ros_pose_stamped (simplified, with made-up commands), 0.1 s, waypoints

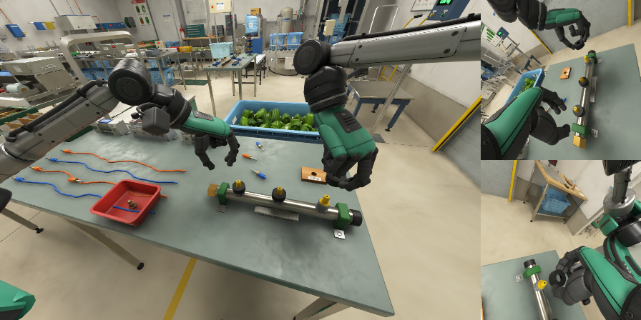R 454 -99 175, 1 -2 -100, -78 -63 1, 29, tips 14 25 124, 23 69 125, 6 69 125, -10 43 56, -22 42 51. L 446 157 172, 0 0 -100, -63 77 0, 28, tips 15 -25 124, 24 -68 125, 6 -68 125, -10 -40 66, -21 -39 60. Base. Head 15 29. Camera 182 23 426, 72 23 -65, 25 -97 -6
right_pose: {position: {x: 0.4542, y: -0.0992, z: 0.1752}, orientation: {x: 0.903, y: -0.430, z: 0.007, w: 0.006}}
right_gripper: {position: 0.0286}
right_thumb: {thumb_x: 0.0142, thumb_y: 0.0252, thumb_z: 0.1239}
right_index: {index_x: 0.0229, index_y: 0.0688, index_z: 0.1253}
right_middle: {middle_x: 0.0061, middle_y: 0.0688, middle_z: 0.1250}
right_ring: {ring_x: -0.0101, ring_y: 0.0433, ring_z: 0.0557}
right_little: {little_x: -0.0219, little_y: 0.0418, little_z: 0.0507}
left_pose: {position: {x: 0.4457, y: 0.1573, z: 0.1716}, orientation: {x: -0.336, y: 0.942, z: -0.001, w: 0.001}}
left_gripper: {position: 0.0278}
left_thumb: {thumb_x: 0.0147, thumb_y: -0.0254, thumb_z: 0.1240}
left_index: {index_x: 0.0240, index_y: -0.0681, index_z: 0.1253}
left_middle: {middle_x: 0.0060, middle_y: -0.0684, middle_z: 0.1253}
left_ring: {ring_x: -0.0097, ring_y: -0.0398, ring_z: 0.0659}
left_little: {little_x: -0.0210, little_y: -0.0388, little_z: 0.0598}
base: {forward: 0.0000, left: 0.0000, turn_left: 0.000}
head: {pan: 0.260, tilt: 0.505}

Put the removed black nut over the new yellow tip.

right_pose: {position: {x: 0.4542, y: -0.0992, z: 0.1452}, orientation: {x: 0.902, y: -0.432, z: 0.007, w: 0.009}}
right_gripper: {position: 0.0143}
right_thumb: {thumb_x: 0.0152, thumb_y: 0.0463, thumb_z: 0.1179}
right_index: {index_x: 0.0214, index_y: 0.0578, index_z: 0.1224}
right_middle: {middle_x: 0.0069, middle_y: 0.0597, middle_z: 0.1219}
right_ring: {ring_x: -0.0102, ring_y: 0.0436, ring_z: 0.0555}
right_little: {little_x: -0.0215, little_y: 0.0418, little_z: 0.0507}
left_pose: {position: {x: 0.4460, y: 0.1576, z: 0.1721}, orientation: {x: -0.336, y: 0.942, z: 0.000, w: 0.001}}
left_thumb: {thumb_x: 0.0148, thumb_y: -0.0253, thumb_z: 0.1240}
left_ring: {ring_x: -0.0098, ring_y: -0.0399, ring_z: 0.0658}
left_little: {little_x: -0.0207, little_y: -0.0387, little_z: 0.0598}
base: {forward: 0.0004, left: 0.0000, turn_left: 0.001}
head: {pan: 0.253, tilt: 0.489}
